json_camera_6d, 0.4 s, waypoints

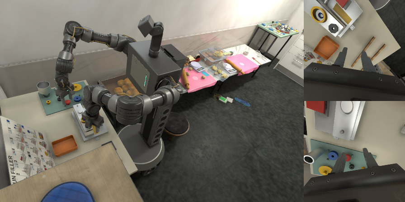R -571 -4 1249, -17 69 70, -44 59 -68, 50. L -335 161 1067, -17 69 71, 89 42 -19, 41. Base. Camera 1118, 17 -69 -71
{"right": {"position": [-0.571, -0.004, 1.249], "rotation": [0.881, 0.426, -0.207, -0.443, 0.586, -0.678], "gripper": 0.050}, "left": {"position": [-0.335, 0.161, 1.067], "rotation": [0.427, -0.597, 0.679, 0.889, 0.416, -0.194], "gripper": 0.041}, "base": [0.000, 0.000, 0.000]}

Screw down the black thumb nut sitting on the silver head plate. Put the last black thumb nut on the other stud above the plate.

{"right": {"position": [-0.666, -0.069, 1.319], "rotation": [0.981, 0.180, 0.067, -0.082, 0.706, -0.703], "gripper": 0.049}, "left": {"position": [-0.368, 0.139, 1.100], "rotation": [-0.004, -0.718, 0.696, 0.985, 0.116, 0.125], "gripper": 0.041}, "base": [0.000, 0.000, 0.000]}
